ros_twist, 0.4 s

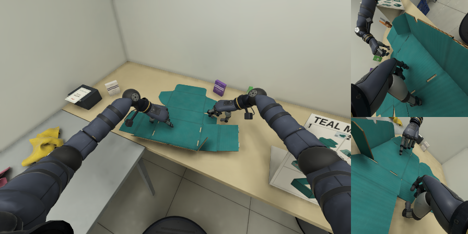R 635 -154 21, 3 12 -99, 23 97 12, 19, tips 16 23 106, 17 71 108, 6 43 74, -10 40 66, -22 39 60. L 583 123 15, 29 -6 -95, 16 99 -1, 66, tips 16 10 123, 15 -99 125, 6 -44 74, -10 -40 66, -21 -39 60. Base. Head 6 49. Camera 124 7 604, 65 7 -75, 10 -99 0

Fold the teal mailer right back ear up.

right_twist: {linear: {x: 0.000, y: -0.003, z: -0.003}, angular: {x: 0.00, y: 0.00, z: 0.00}}
right_gripper: {position: 0.020}
right_thumb: {thumb_x: 0.000, thumb_y: 0.000, thumb_z: 0.000}
right_index: {index_x: 0.000, index_y: 0.000, index_z: 0.000}
right_middle: {middle_x: 0.000, middle_y: 0.000, middle_z: 0.000}
right_ring: {ring_x: 0.000, ring_y: 0.000, ring_z: 0.000}
right_little: {little_x: 0.000, little_y: 0.000, little_z: 0.000}
left_twist: {linear: {x: 0.000, y: 0.000, z: 0.000}, angular: {x: 0.00, y: 0.00, z: 0.00}}
left_gripper: {position: 0.051}
left_thumb: {thumb_x: 0.000, thumb_y: 0.000, thumb_z: 0.000}
left_index: {index_x: 0.000, index_y: 0.000, index_z: 0.000}
left_middle: {middle_x: 0.000, middle_y: 0.000, middle_z: 0.000}
left_ring: {ring_x: 0.000, ring_y: 0.000, ring_z: 0.000}
left_little: {little_x: 0.000, little_y: 0.000, little_z: 0.000}
cmd_vel: {linear: {x: 0.000, y: 0.000}, angular: {z: 0.000}}
head: {pan: 0.00, tilt: 0.00}
